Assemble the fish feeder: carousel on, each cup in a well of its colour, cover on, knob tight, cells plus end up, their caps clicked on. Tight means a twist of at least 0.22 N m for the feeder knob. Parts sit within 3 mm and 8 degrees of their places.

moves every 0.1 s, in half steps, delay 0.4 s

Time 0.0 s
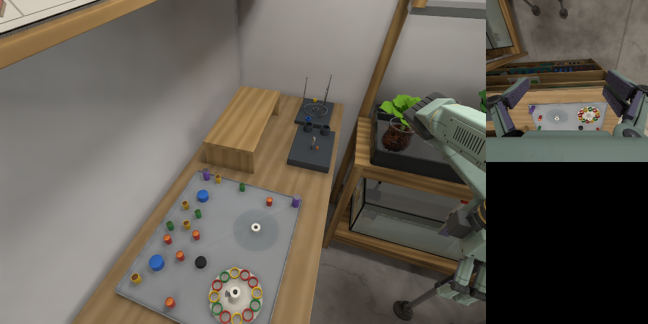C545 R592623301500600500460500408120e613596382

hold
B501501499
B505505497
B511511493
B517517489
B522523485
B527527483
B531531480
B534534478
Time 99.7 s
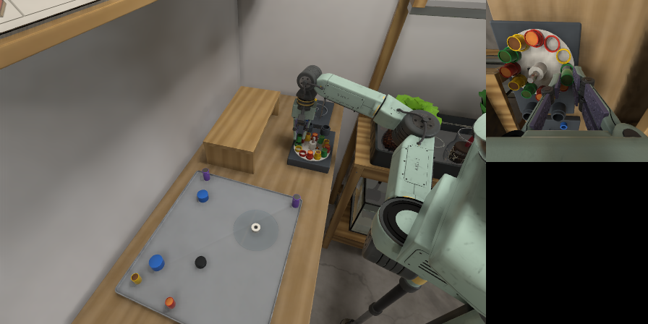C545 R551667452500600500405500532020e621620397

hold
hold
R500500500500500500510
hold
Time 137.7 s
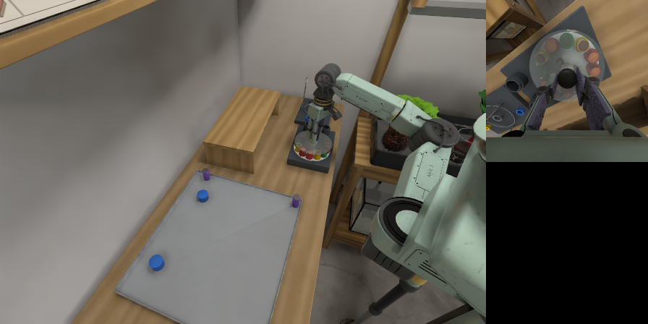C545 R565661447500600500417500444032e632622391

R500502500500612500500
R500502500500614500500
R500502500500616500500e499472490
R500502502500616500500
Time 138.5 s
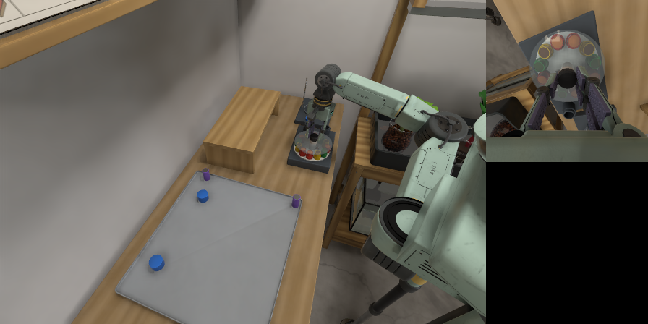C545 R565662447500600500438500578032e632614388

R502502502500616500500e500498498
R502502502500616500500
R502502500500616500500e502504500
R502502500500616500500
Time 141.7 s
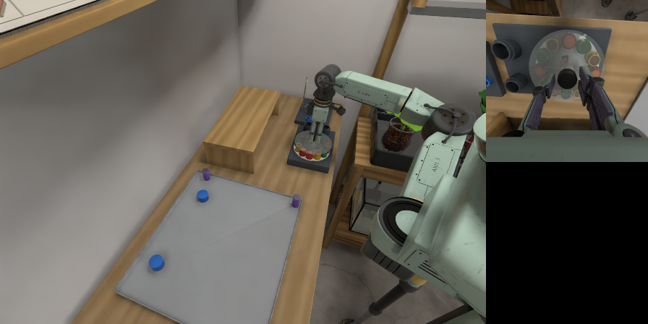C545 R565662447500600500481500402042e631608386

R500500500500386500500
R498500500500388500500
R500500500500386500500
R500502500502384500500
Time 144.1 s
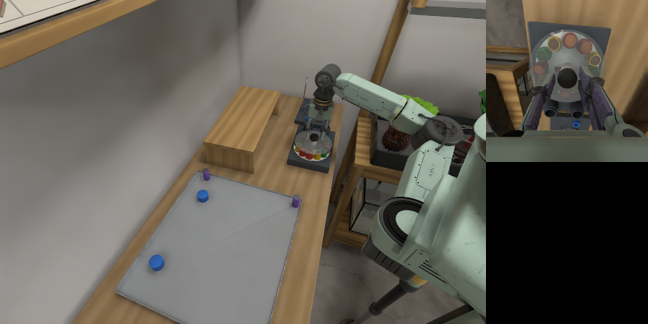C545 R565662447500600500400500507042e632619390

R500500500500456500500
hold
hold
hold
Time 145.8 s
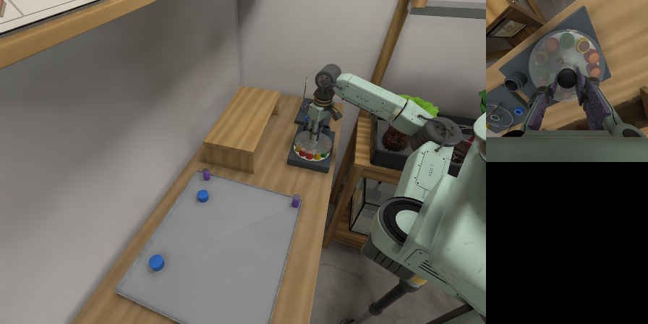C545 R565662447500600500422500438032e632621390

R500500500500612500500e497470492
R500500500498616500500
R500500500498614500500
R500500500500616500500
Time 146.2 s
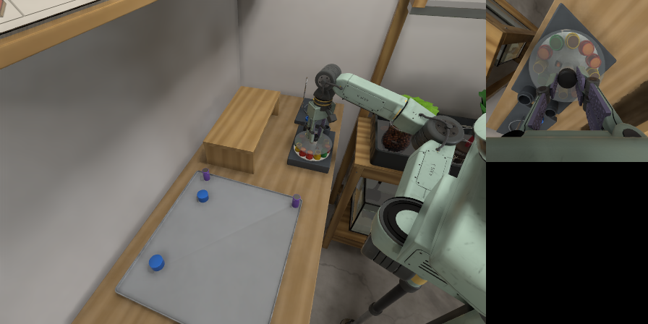C545 R565662447500600500401500486032e632618389

R500500500500616500500
R500500502500614500500
R500500502500612500500e498494498
R500500502500614500500
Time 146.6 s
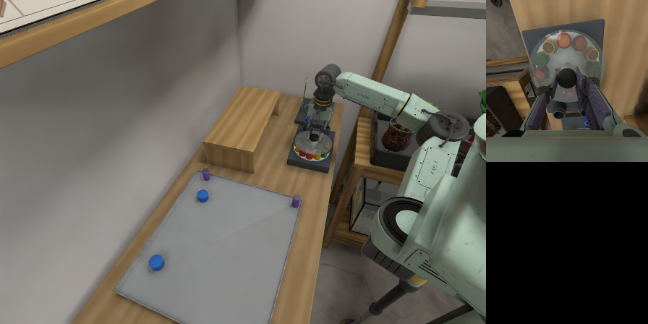C545 R565662447500600500422500563032e632612387

R500500502500616500500e498500502
R502500502498614500500e499506504
R502500502498614500500
R502500500500612500500e500502502
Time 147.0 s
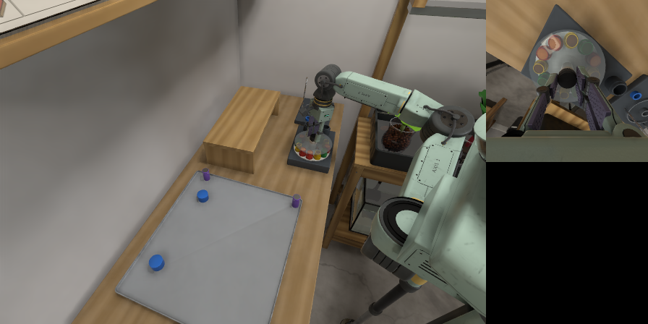C545 R565662447500600500492500600032e631609386

R502500500500616500500e502504500
R502500500500616500500
R502500500500614500500e500504502
R502500500500614500500
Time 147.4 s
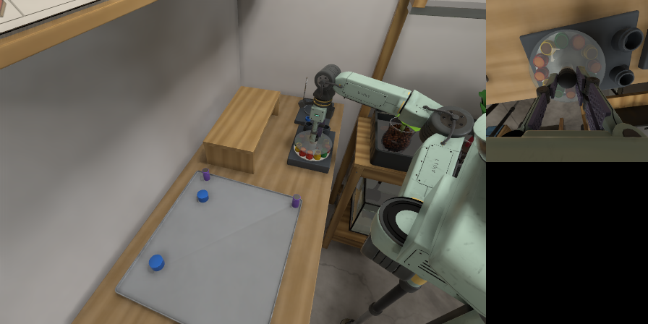C545 R565662447500600500559500581032e631609386

R502500500500614500500e500502500
R502500500500614500500e502504500
R502500500500616500500
R502500500500612500500e504510503
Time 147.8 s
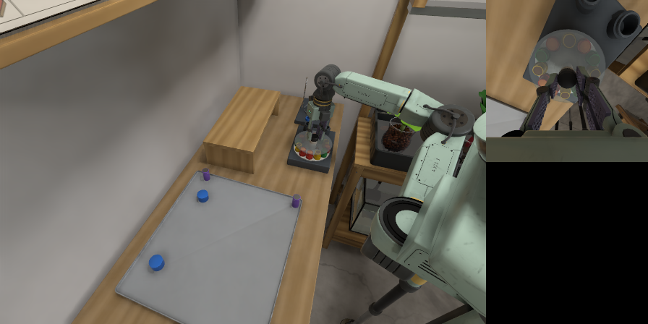C545 R564662447500600500600500502032e631609386

R502500500500614502500
R502500500500614502500e501494496
R502500500500614500500e500500500
R502500500500604500500
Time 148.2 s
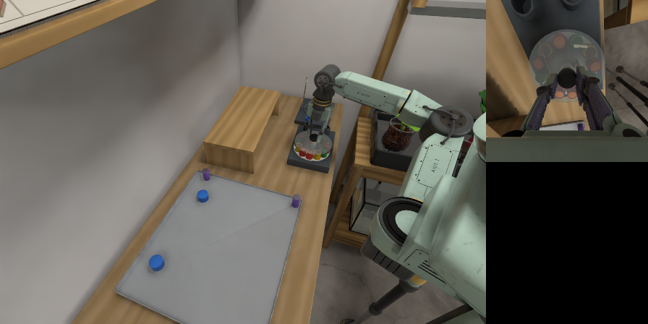C545 R565662447500600500577500436032e631608386

R500500500500586500500e498492498
R500500500500560500500
R500500500500530500500
hold
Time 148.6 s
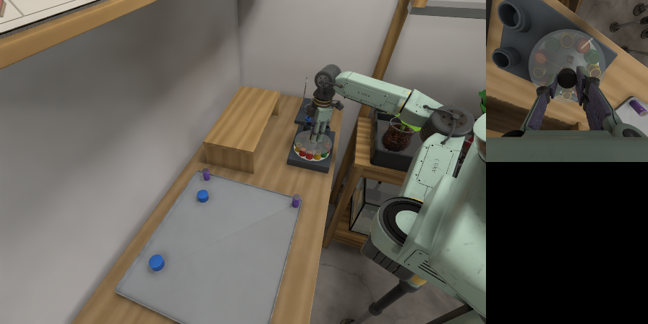C545 R565662447500600500497500400032e631609386

hold
R500500500500500500510
hold
hold
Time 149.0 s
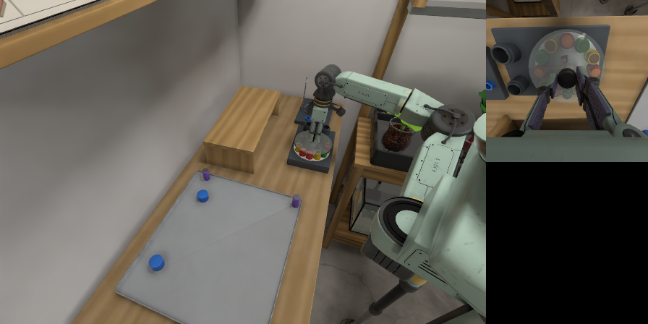C545 R565662447500600500462500407032e631607386

hold
R500500500500494500500
R500500500500472500500
R500500500500446500500
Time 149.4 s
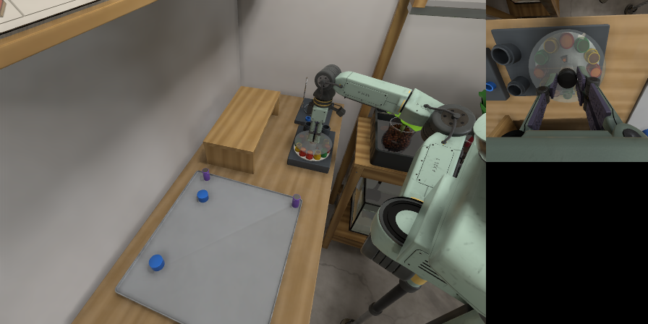C545 R565662447500600500462500407038e631607385

R500500500500416500500
R500500500500398500500
R500500500500388500500
R500500500500386500500
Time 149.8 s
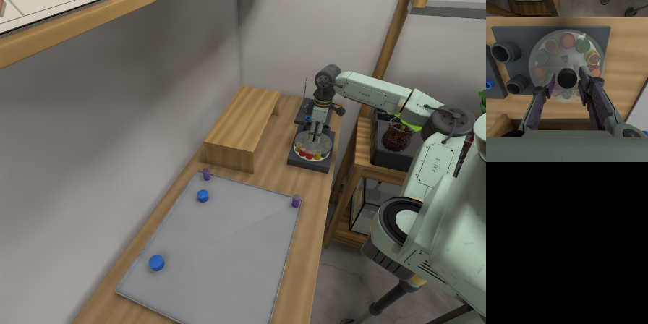C545 R565662447500600500470500405042e631608386

R500500500500384500500
R500500500500388500500e503528508
R500500500500386500500
R500500500502384500500
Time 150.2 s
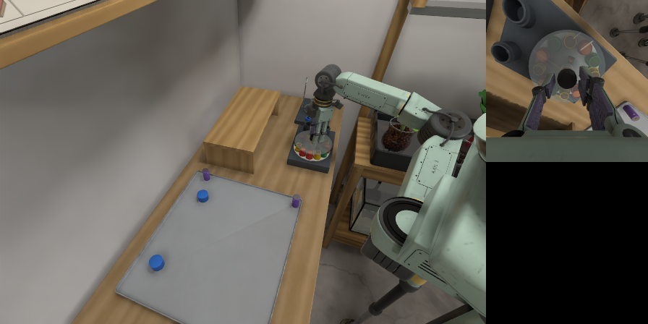C545 R565662447500600500546500411042e632614388

R500500500502384500500e500506502
R500500500500386500500e500494498
R500500500500388500500
R500500500500386500500
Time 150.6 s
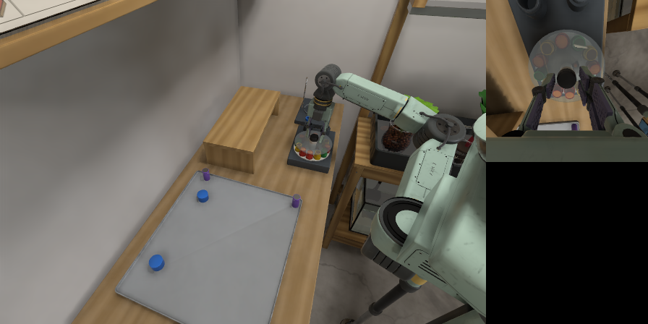C545 R565662447500600500596500471042e632619389

R500502500500384500500e500498498
R500500500500386500500
R500500500502386500500
R500500500502384500500e502504500
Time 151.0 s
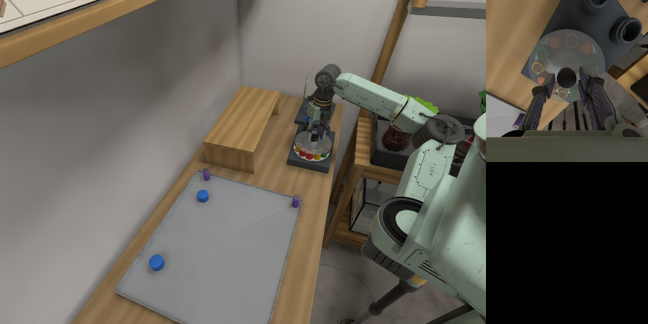C545 R565662447500600500587500550042e632620390

R500500500500386500500e501488496
R500500500500386500500
R500500500500386500500
R500500500500386500500e500496498
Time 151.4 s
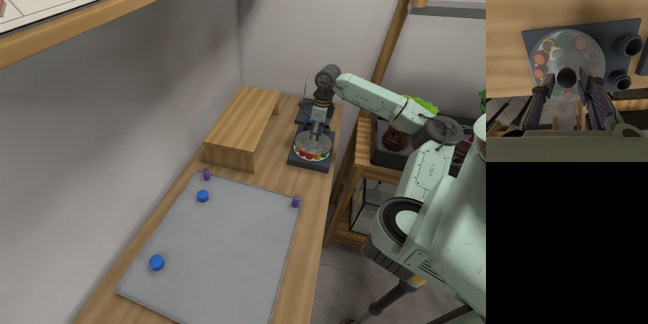C545 R565662447500600500533500594042e632620390

R500500500500388500500e499484496
R500500500500384500500
R500500500500388500500
R500500500502388500500e500494498
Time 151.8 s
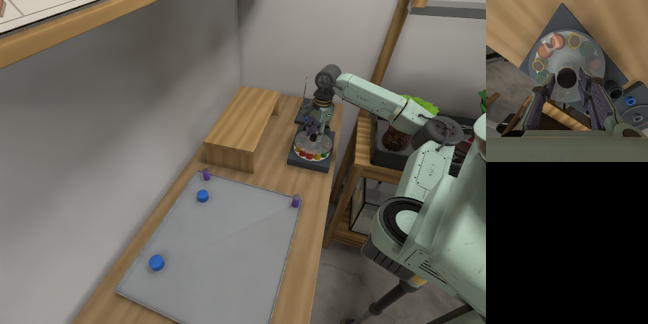C545 R565662447500600500445500584042e632620390

R500500500502386500500
R502500500500388500500
R500500500500404500500e499512504
R500500500500428500500
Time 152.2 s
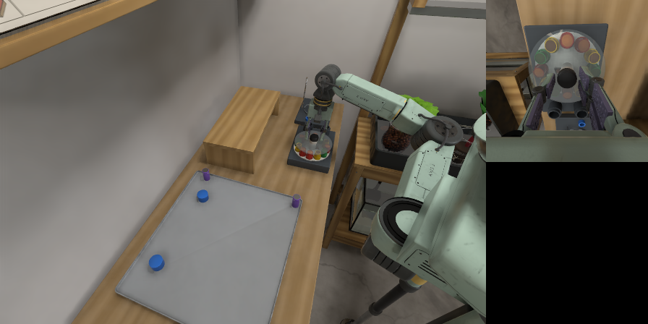C545 R565662447500600500402500517042e632620390

R500500500500458500500
R500500500500482500500
hold
R500500500
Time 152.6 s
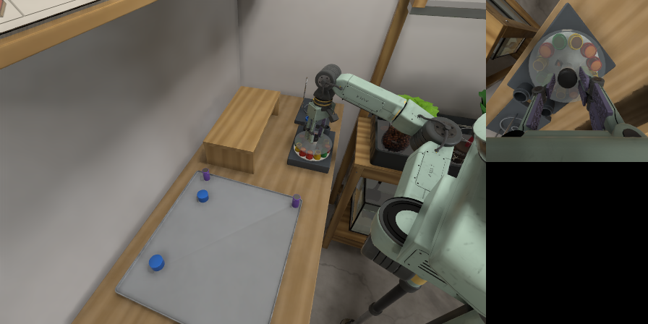C545 R565662447500600500415500447042e632621390

R500500500500502500460
R500500500500502500460
R500500500500500500460
R500500500500500500463
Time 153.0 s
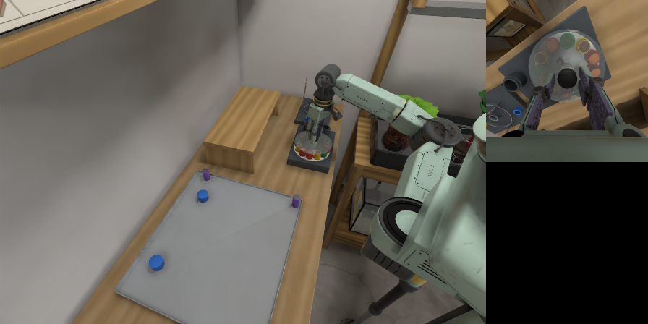C545 R565662447500600500423500436042e632621390

hold
hold
hold
hold
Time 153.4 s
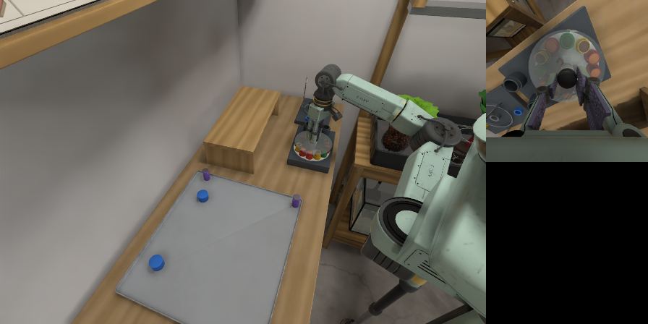C545 R565662447500600500423500437033e632621390

R500500500500504500500
R500500500500526500500
R500500500500554500500
R500500500500584500500
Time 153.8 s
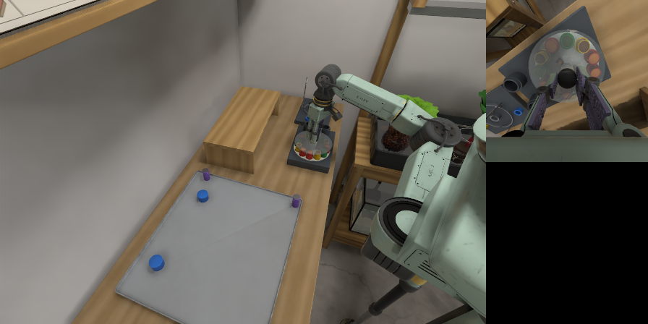C545 R565662447500600500422500437032e632621390

R500500500500604500500
R500500500500614500500
R500500502500612500500
R500500502500616500500
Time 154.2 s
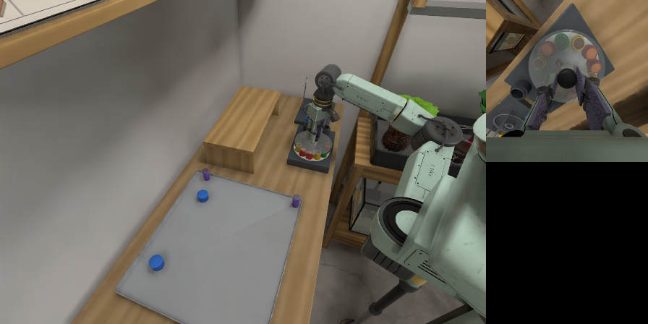C545 R565662447500600500406500467032e632620390

R500500502498616500500
R500500502498614500500
R500500502500612500500e493466491
R500500502500614498500
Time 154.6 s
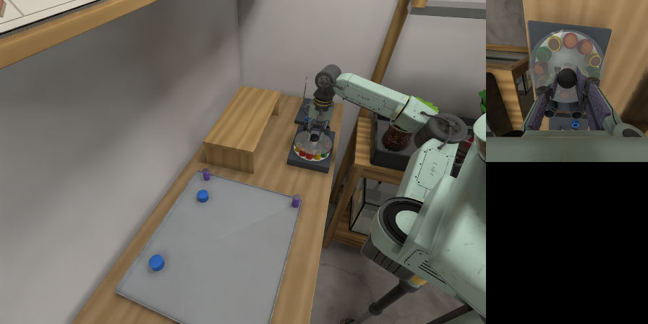C545 R565662447500600500411499545032e632615388

R502500502498616498500e496490497
R502500502498614500500
R502500500500614500500e498496500
R502500500500614500500e502506502
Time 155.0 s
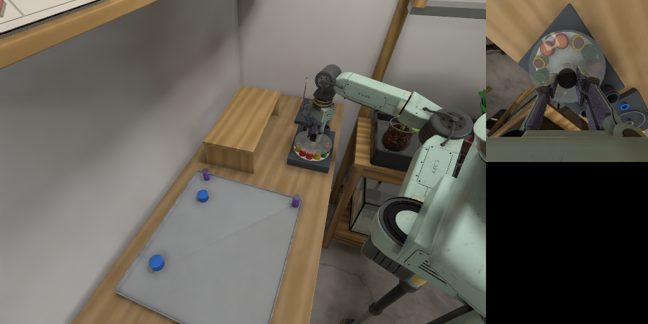C545 R565662447499600500472500596032e631609386

R502500500498612500500
R502500500498614500500e499508504
R502500500498616500500e500504502
R502500500500612500500e500500500
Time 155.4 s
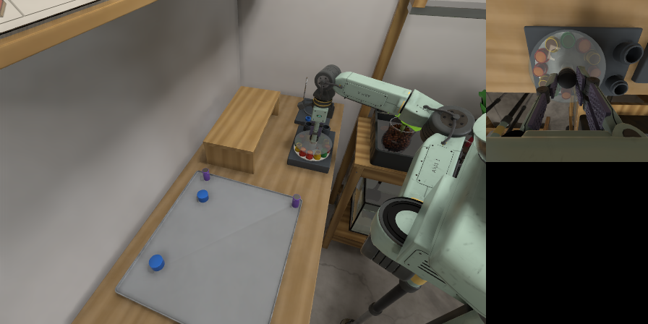C545 R564662447500600500551500586032e631609386

R502500500500616500500e502504502
R502500500500616500500
R502500500500614500500e500500500
R502500500500614500500e502506500
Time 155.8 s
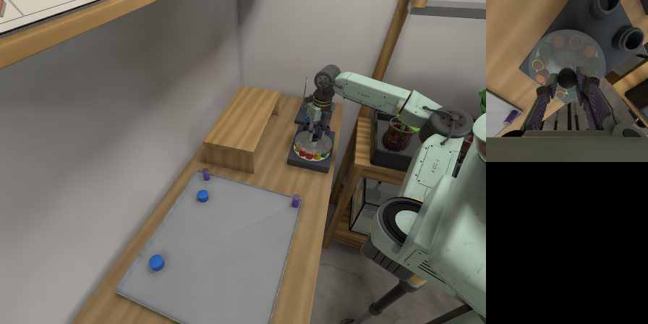C545 R564662447500600500597500523032e631609386

R502500500500612500500
R502500500500614500500e500496498
R502500500500616500500e502504500
R500500500500614502500
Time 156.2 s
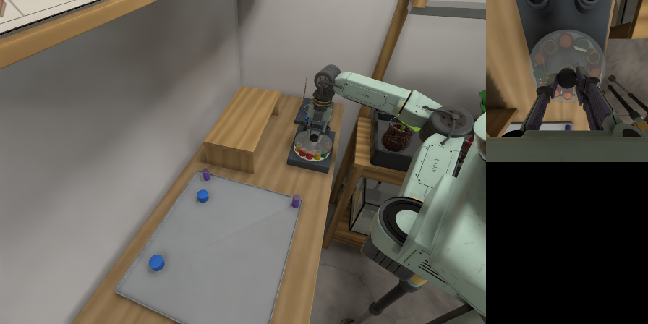C545 R565662447500600500583500444032e631610386

R500500500500610502500
R500500500500598500500e500500500
R500500500500574500500
R500500500500542500500
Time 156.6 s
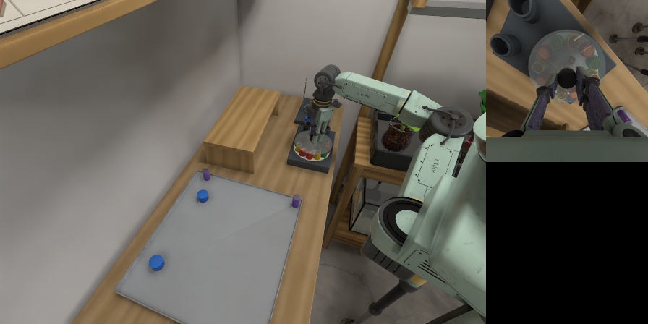C545 R565662447500600500517500401032e631609386

hold
R500500500500502500500
hold
R500500500500500500510
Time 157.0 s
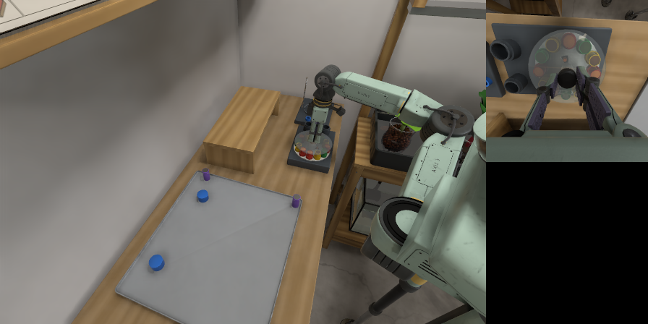C545 R565662447500600500463500407032e631608386

hold
hold
hold
R500500500500496500500
R500500500500472500500
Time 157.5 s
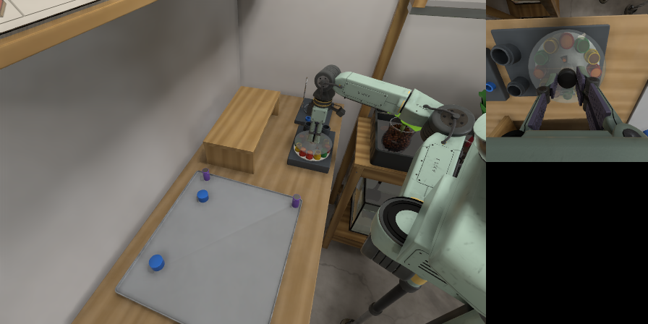C545 R565662447500600500462500407034e631608386

R500500500500442500500
R500500500500414500500e505528511
R500500500500392500500
R500500500500382500500
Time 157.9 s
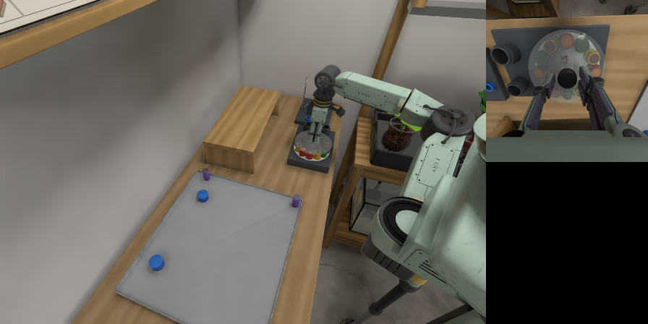C545 R565662447500600500465500406042e631608386

R500500500500382500500
R498500500500382500500
R500500500500382500500
R500500500500380500500
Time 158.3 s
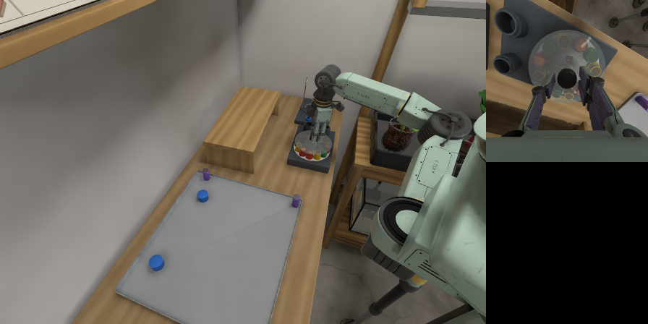C545 R565662447500600500529500404042e632614388

R502500500500386500500
R500502500502402500500e500496498
R500500500500422500500
R500498500500456500500
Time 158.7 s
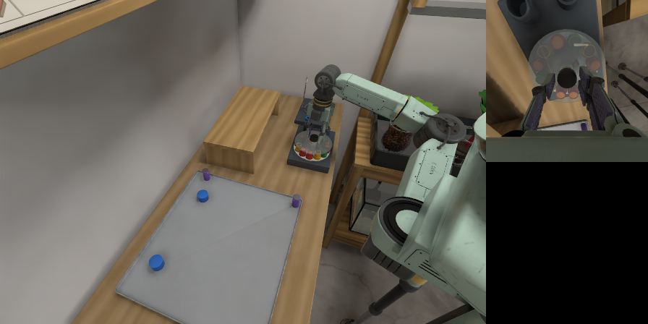C545 R565662447500600500591500458042e632619389

R500500500
hold
hold
R500500500500500500460
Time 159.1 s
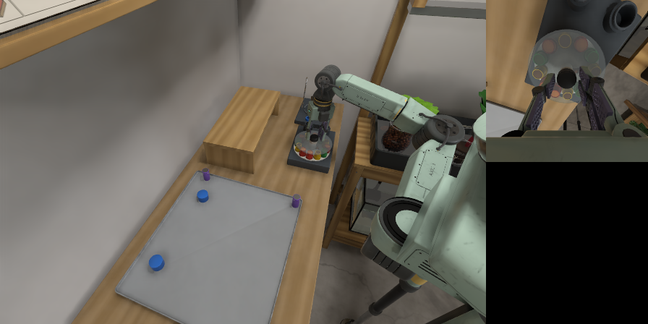C545 R565662447500600500598500521042e632619389

R500500500500500500460
R500500500500500500460
hold
hold
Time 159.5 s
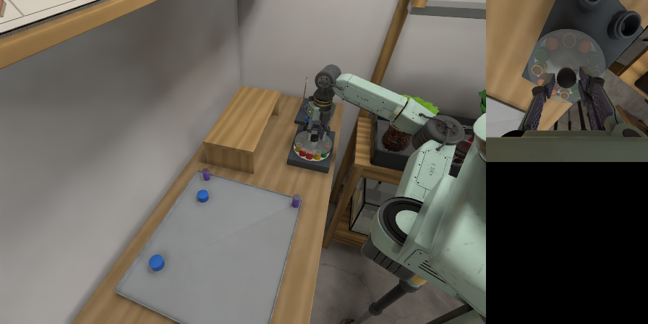C545 R565662447500600500597500524042e632619389

hold
R500500500500504500500
R500500500500528500500
R500500500500556500500
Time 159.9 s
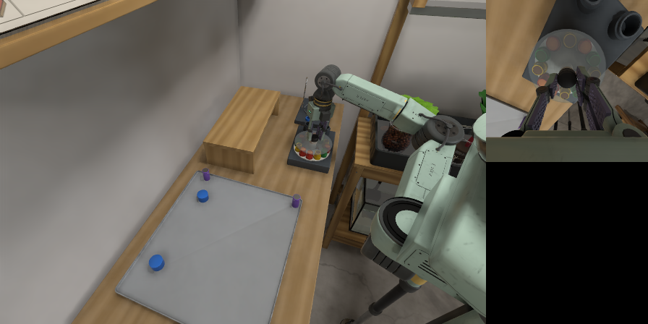C545 R565662447500600500597500524032e632619389

R502500500500586500500
R502500500500602500500
R502500500500612500500
R500500500500614500500
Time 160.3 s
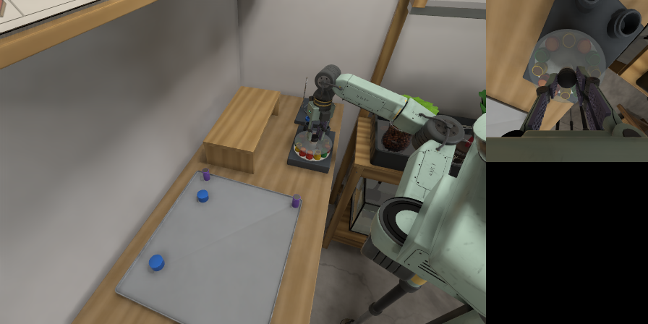C545 R565662447500600500598500517032e632618389

R500500500498618500500
R500500500498612500500
R502500500498596500500
R502500500500574500500e499506504
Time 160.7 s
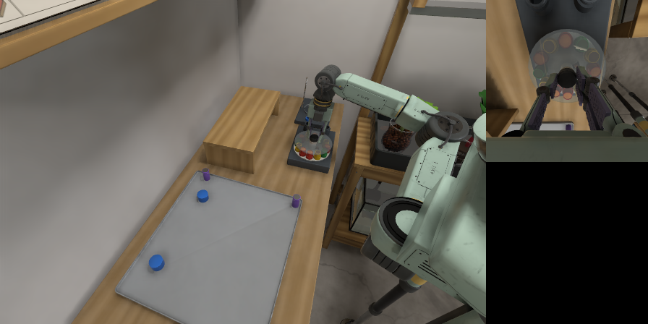C545 R565662447500600500582500442032e632612387

R502500500500544500500
hold
hold
hold
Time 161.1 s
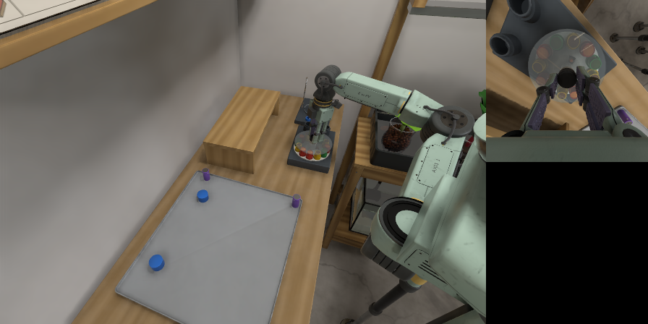C545 R565663447499600500522500402032e631609386

R502500500498502498510
hold
R500500500500502500500
hold
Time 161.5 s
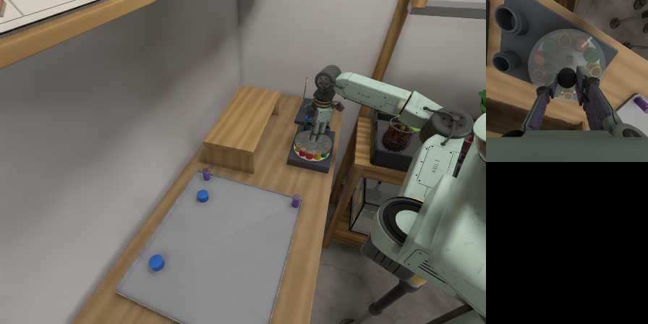C545 R565663447499600500510500401032e632610386

R500492500
R500480500
R497460493500496500500
R489442478500492500500e495480493
